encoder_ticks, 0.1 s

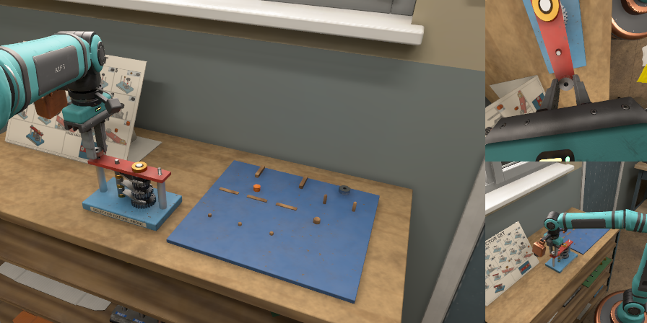R joints -7 -6 106 0 79 -66, 590 64 136, 0 0 -100, -96 29 0, 26. Base. Camera -205 -327 619, 85 6 -52, 9 -100 3
1969,1980,3259,2046,2950,1293,26,0,0,2048

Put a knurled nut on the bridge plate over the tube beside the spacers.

1969,1980,3263,2046,2946,1429,17,0,0,2048
